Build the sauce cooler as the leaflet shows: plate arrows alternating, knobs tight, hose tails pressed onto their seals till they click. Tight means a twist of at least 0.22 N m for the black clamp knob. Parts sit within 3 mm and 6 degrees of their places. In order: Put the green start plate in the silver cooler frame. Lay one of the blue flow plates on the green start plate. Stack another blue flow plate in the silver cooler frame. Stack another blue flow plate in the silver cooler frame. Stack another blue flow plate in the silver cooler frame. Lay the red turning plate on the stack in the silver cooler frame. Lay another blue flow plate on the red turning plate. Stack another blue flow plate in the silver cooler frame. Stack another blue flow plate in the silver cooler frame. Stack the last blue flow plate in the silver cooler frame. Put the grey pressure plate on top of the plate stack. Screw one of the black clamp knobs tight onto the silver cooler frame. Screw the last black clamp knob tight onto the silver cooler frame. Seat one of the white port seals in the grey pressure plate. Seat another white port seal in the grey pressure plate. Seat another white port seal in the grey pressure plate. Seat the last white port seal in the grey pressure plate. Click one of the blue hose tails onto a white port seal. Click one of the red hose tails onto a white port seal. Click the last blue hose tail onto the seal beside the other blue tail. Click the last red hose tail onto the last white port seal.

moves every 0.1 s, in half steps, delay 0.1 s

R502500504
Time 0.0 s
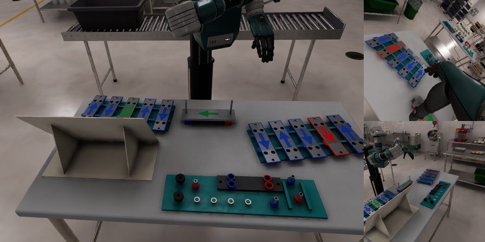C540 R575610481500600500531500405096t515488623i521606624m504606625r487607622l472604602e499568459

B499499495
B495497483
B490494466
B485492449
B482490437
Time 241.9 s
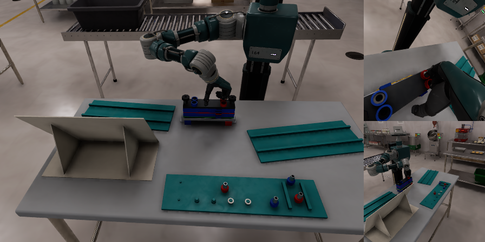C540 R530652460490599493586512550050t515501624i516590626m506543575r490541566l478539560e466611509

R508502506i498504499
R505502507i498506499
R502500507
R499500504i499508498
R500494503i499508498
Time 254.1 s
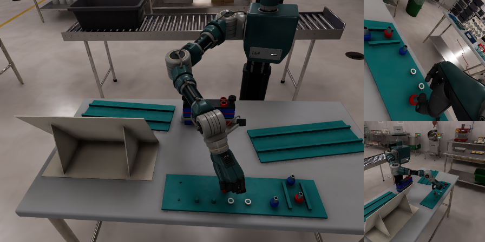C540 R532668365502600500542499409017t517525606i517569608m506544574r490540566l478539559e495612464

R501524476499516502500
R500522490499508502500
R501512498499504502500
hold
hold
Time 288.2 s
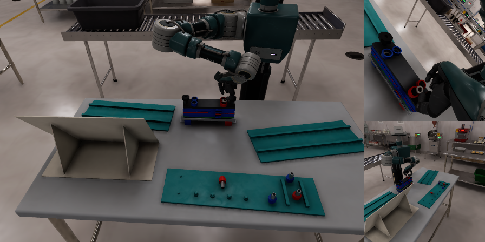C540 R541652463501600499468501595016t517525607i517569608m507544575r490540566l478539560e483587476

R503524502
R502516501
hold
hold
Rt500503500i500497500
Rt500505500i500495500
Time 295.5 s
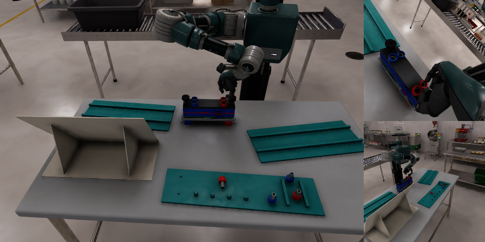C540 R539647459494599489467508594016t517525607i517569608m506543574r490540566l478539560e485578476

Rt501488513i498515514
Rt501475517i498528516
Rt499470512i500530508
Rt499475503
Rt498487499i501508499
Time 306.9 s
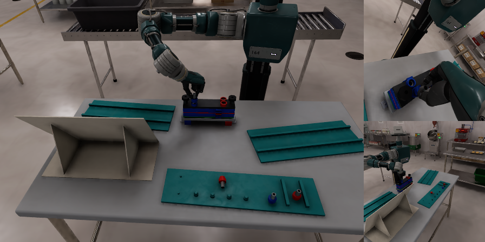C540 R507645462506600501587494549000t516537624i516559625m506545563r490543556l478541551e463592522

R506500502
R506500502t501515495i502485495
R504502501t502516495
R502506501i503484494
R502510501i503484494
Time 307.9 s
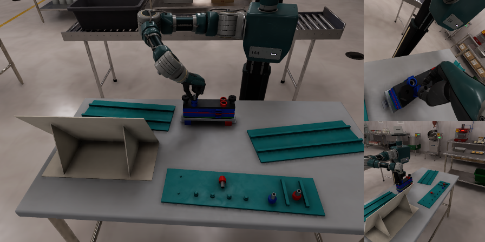C540 R507647462505600501587495549000t516536624i516559625m506545563r490543556l478541551e463592522

R504500501
R504506501
R503510502i502485495
R502512501
R503512502t501516494i503484494
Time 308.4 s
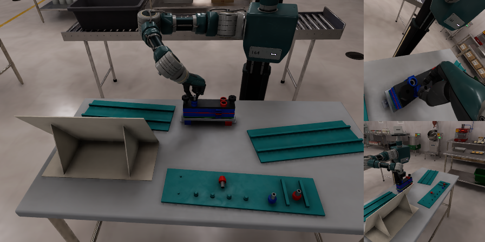C540 R508648462505600501587496550000t516537624i516559625m506545563r490543556l478541551e463592521

R504512501t502520492i504481492
Rt502523491i504479491
R502506501t502527488i504475488
R502502504t502532485i503472485
R502498504t502535482i503468482
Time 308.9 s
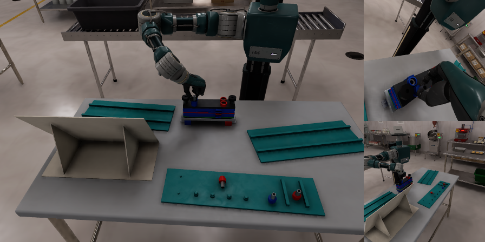C540 R508649461505600501587495550000t518536624i519558625m506545563r490543556l478541551e463592521

R503496502
R504496501t504534483i506469483
Rt503527488i504475488m500501499l500501499
Rt503526489i504476489
Rt503528488i504474488
Rt503523491i504479491
Rt501508498i501493498
Rt500499500i499500500
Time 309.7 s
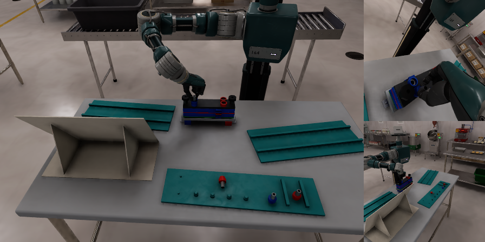C540 R507648462505600501587496550001t516536624i516558625m506546562r490544556l478542550e463592522

Ri500501500
Rt500499499i500502499
R502500501t500499499i500502499
R502500501t500494499i500506500m500500502r500499501l500499501
Rt499491500i499508501m500499503r500497503l500499503
Rt499494501i499506501m500499506r500496505l501498506
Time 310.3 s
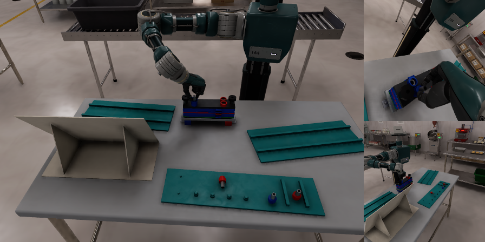C540 R508648462505600501587496550007t516532624i516562625m506546562r490543556l478542550e463592522

Ri499502500m500498508r500499506l501499503
Rm500500505r500500504l501498505
Ri500499500m500501504r500499503
R503496502m500500502r500500502l500499504
R503478502m500500502r500500502
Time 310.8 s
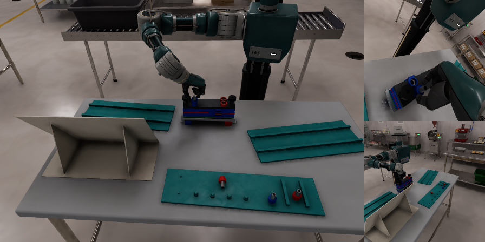C540 R508648462505600501587496550015t515526625i515568625m507544571r490540563l479539558e463592522

R505458497500502500500m500500502r500500502
R518446481500508500500r500500502e503478490
R535448462500516500500l501500500
R551470438500526503500m500499501
R563494423500532503500
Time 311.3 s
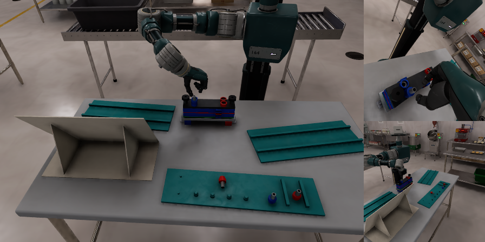C540 R511639458505600501589495545015t515526625i515567625m507544573r490540566l478539560e464589519

R570512418499536502500
R571518416497536500500e518488438
R571520416497536500500e522486436
R571520416497536500500
R571522416499536502500
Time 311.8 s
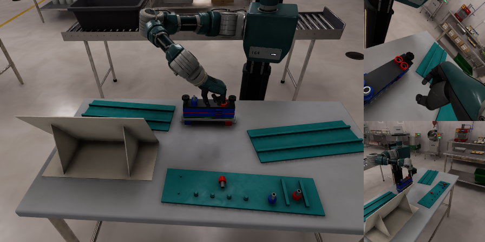C540 R527640437503600500599497516014t515526625i515567625m507543574r490540566l479539560e469585502

R571520416499536502500
R571520416497536500500e537492433
R570520418497536500500e542492434
R568520416496536502500e547492433
R570522415499536502500e554494431
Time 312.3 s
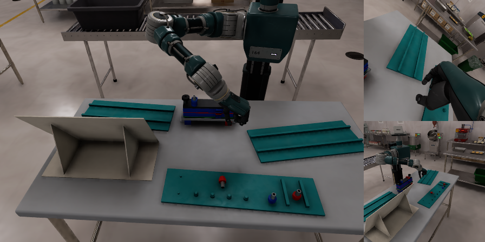C540 R545645415503600500599497485014t515526625i515567625m507543574r490540566l479539560e478583483

R571520416499538502500e562490431
R571522416499538502500e567490433
R570520415496536502500e573490436
R570520415496536502500e581494436
R570520415499536502500e590492441
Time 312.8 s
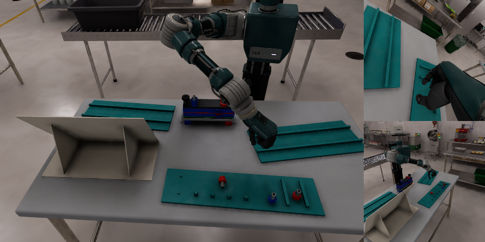C540 R562651393501600500589499454014t515526625i515567625m507543574r490540566l479539560e495580466

R568522416499536502500e590508444
R570520415498536503500e592522448
R569522419499536502500e592538450
R562522427499532502500
R550526440497526500500
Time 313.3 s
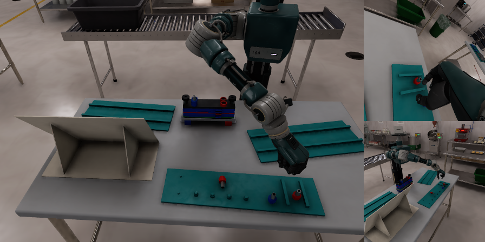C540 R580656371500600500570500429014t515526625i515567625m507543574r490540566l479539560e518583452

R531532461497516500500e552546480
R514538483499508502500e523548490
R502526497499504502500e505532497
R500510503e498518499
Re497510500
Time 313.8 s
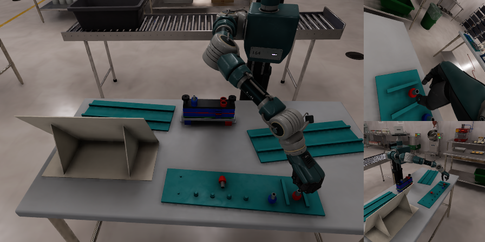C540 R587663361500600500560500420014t515526625i515567625m507543574r490540566l479539560e529592447

R500500503
R502500501
R502514501
R500528503e497534500
R500534503
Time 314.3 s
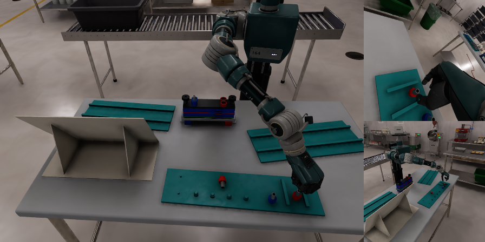C540 R587665361500600500560500420014t515526625i515567625m507543574r490540566l479539560e529593447

R500532503
R502526504
R502520504
Re500526500
R502502501
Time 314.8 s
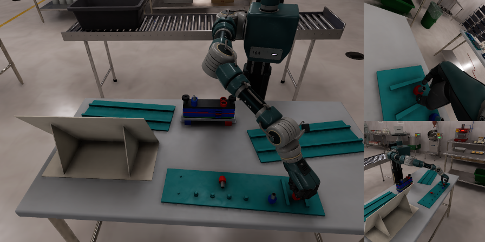C540 R586672362500600500560500420014t515526625i515567625m507543574r490540566l479539560e529600447

hold
Rt500505500i500497500
Rt500507500i500495500
Ri500495500
Rt500506500i501495500
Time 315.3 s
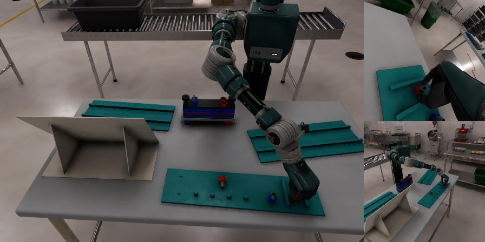C540 R586673361500600500560500420009t515530625i515565626m507543574r490540566l479539560e528602447

Rt500506499i501495500
Ri501495500
Rt501508498i501493498
Rt502521492i503479491m500500497r500500498l500500498
Rt504532485i506469484r500500497
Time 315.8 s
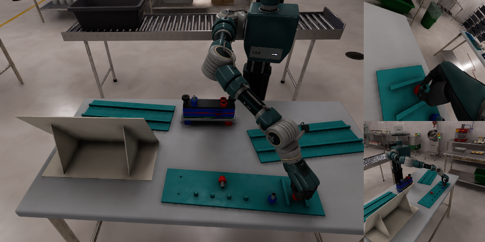C540 R586673361500600500560500420002t515535625i516560626m507543574r490540566l479539560e528602447

Rt504530486i506473486m500500497r500500497l501500497
Ri506473487m500500497r500500497
Rt503528487i505473487m500500497r500500497l501501497
R502496504t503527488m500500497r500500497
R499486507500498500500t503526489i505474488m500500497r500500497l500500498
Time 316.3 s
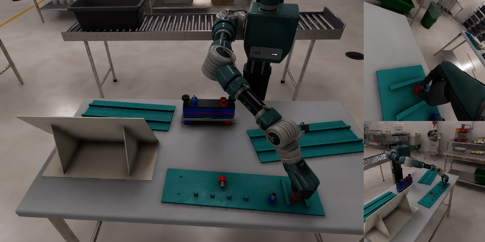C540 R586673361500600500560500420000t515537624i516559625m507543569r490540562l479539556e528602447

R496472515500494500500t504525489i504475488m500500497r500501497l500500498
R486466534500488500500t505524490i503476489m500500497l500500498
R477468558500478500500m500500497r500501498l500501498
R465466580500470500500i503477490m500501498
R459464595501466498500t507523491m500501498r499501499l500501499e407480541
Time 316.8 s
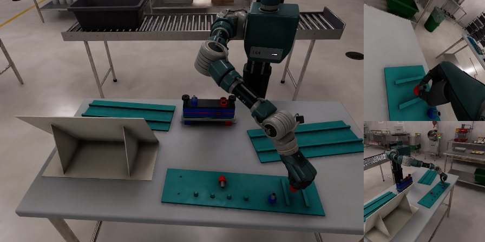C540 R584667368500600499567500426000t513537624i520559626m507544565r490541558l479540552e520597449

R457460601501464498500l500501499e410480546
R458462602503462500500t508523491i504478491r499501499
R459462600503460500500t506523491r500502499
R458462599503460500500
R457462601503460500500
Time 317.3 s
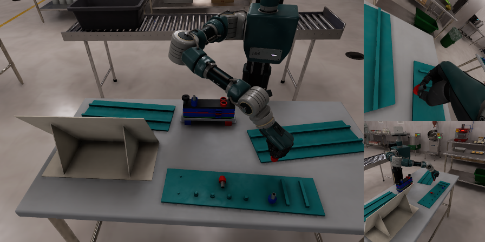C540 R573657392500600499587499450000t516537624i520559626m507545563r490542556l478542551e497593462

R458462602503462500500t505521492i499478490e439496559
R459462600503462500500e447492558
R459462600503462500500t507520492i501479491
R458464602503460500500i504480492
R457462601503460500500
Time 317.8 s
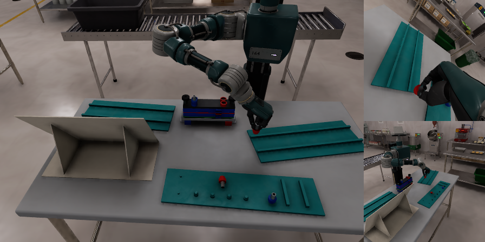C540 R561648418501600500598499482000t516536625i517559625m507545563r490543556l478542551e481592478

R458462599504460501500i500479491e463494560
R458462599504462501500i500478490
R458468602503462500500
R457478603503460500500t504522491i498477489
R458488602502460501500t507522490i494476488e474502566
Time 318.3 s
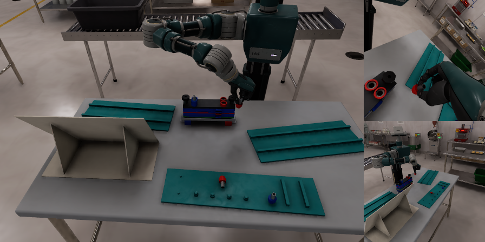C540 R550639444501600500599499516000t516537624i527557625m507545563r490543556l478542551e471591495

R460500596503462502500t510523490
R468514579504470501500t510526489i503477490
R478526557504478501500t505528488i504476489
R488530531502488501500i504475488
R499526512t500526489
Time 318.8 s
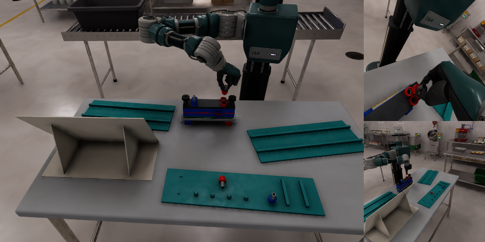C540 R540640465500600501590499543000t521537624i519559626m507545563r490543556l478542551e465594509

R502516504t500525489i503475488
Ri505476489
hold
Rt500524490
R503500500
R502506497496498492500t499524490
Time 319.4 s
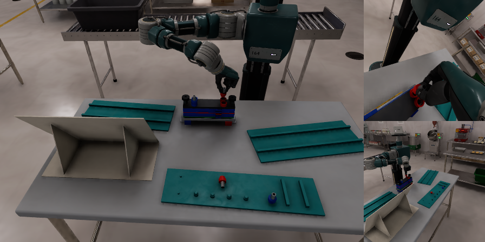C540 R539644467499600501589500545000t521537624i516559625m507545563r490543556l478542551e465595510

R501512496491498485500
R500510497494500488500
Rt498523490
hold
hold
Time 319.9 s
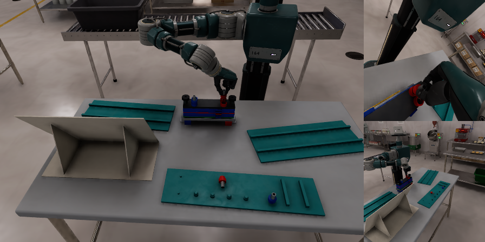C540 R539646466507600498589495546000t520537624i516559625m507545563r490543556l478542551e464597513

hold
R502500504
R502500504500500503500
hold
R503500502
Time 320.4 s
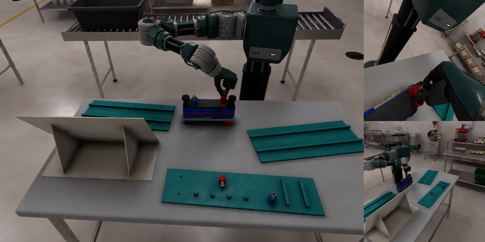C540 R539646466506600498589495545000t517537624i516559625m507545563r490543556l478542551e464597513

hold
hold
hold
R502500501502502501500
R502502501
R503506502502500501500
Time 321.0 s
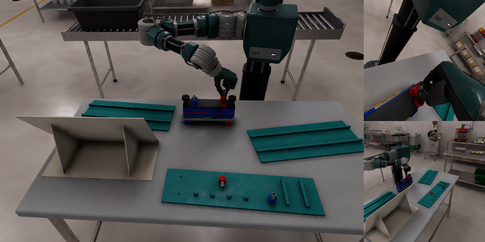C540 R539646466505600499589496545000t517537624i516559625m507545563r490543556l478542551e464597513

R504508501t500524490i505475489
R504506501
hold
R502500501
hold
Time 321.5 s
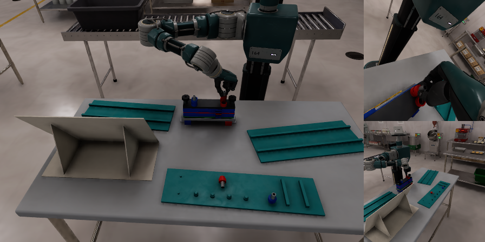C540 R539647466505600499589496545000t515537624i516559625m507545563r490543556l478542551e464598512

Rt502523491i505476489
hold
Rt502522491
R503500500
Rt503523491
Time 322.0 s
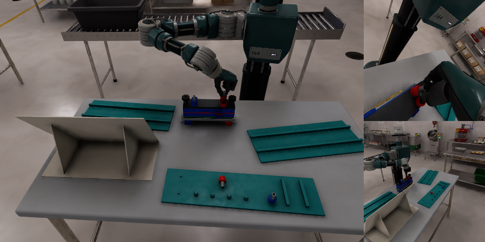C540 R539647466505600499589496545000t514536624i516559625m507545563r490543556l478542551e464598512

hold
hold
R503506500
R503512500
R502514501
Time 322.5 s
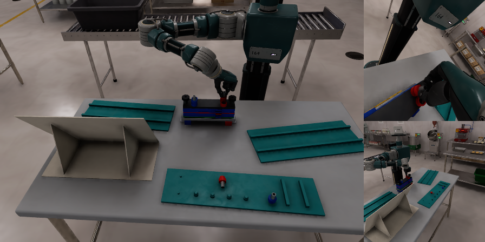C540 R539648466505600499589496545000t515536624i516559625m507545563r490543556l478542551e464598512

R502514501
hold
Rt503526489
R501508498
R501504498
R503500500t503526489i505475489
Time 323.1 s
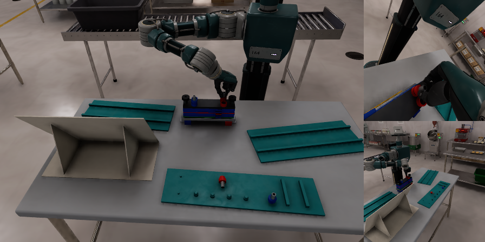C540 R539649466506600499589495545000t515536624i516559625m507545563r490543556l478542551e464599512

R503498500
hold
R503498500
hold
hold
R503496500t503524490i505476489
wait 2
Rt501512496i502488496
Rt500501500i500500501
Rt500499500i500501500
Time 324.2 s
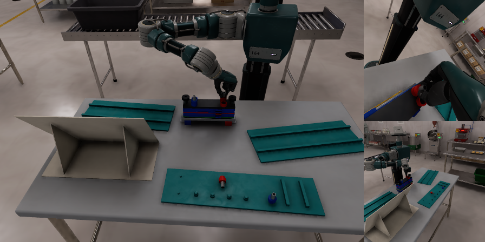C540 R539648466505600500589496545000t515537624i516559625m507545563r490543556l478542551e464599512

Rt500499500i500501500
Rt500498499i500501499
Rt500498499i500502499
R503500502t500492500i500507499m500499504r500498503l500500502
Rr500497504l500499503
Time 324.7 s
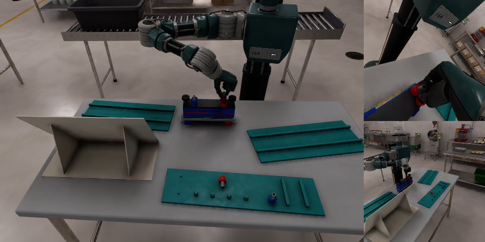C540 R539648466505600499589496545005t515534624i516562625m507545563r490543556l478542551e464598512

Ri500503500m499499507r500498506l501498506
Rm499500506
Rm500500506l500500503
Rm500500502r500500502l500500502
R502488501m500500502r500500502l500500502e500490503
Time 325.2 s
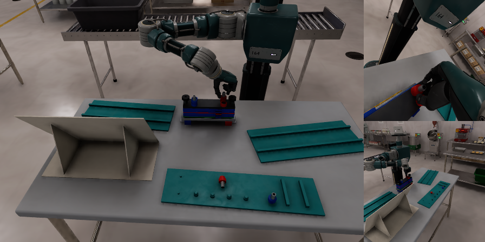C540 R539648466505600499589496545014t515527624i516568625m506543571r490540563l479540557e464598512

R502466501i499500500m500500502r500500502e500484503
R507454485500506500500r500500502e502478494
R515456461500516500500m500501501e507480478
R521470435500526503500e510488462
R524492415500534503500e514496450
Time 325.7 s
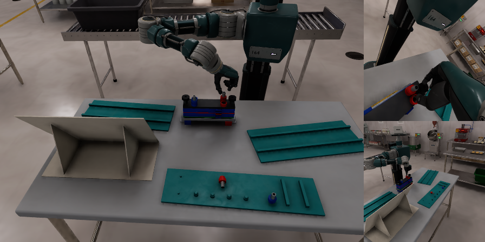C540 R540641462505600499591496541014t515526624i515568625m506543574r490540565l478540559e465594510

R526510406499538502500e518500445
R527520404499538502500e519502446
R529520405499538502500e522498446
R529522405499538502500e524498447
R527522404499538502500e525498449
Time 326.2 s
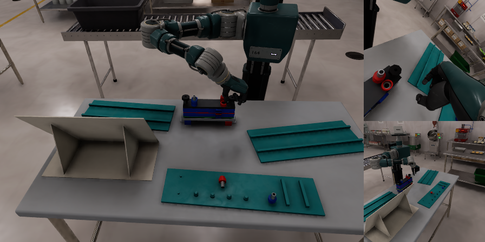C540 R546642439503600499599497510014t515526624i515568625m506544574r490540566l478540559e470593496

R527522404499538502500
R528522403499538502500
R528522403499538502500
R527522404499540502500e538494448
R527522404499540502500
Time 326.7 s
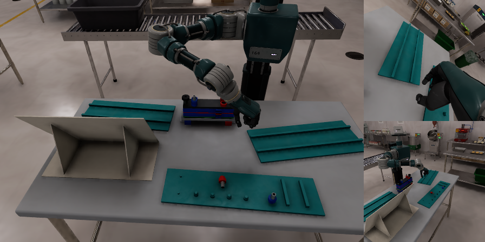C540 R552647413502600499597498476014t515526624i515568625m506544574r490540566l478540559e478593481

R525522403496538502500
R525522403498538503500
R527522404499538502500e558496446
R528522403499538502500
R527522404499540502500
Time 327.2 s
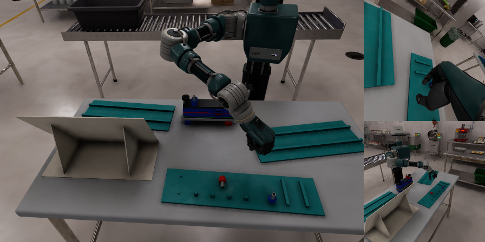C540 R559653388501600499584499445014t515526624i515568625m506544574r490540566l478540559e492592466

R527522404499540502500
R525522410499536502500
R522522420499532502500e578512459
R516526441498524503500
R510532465498514503500
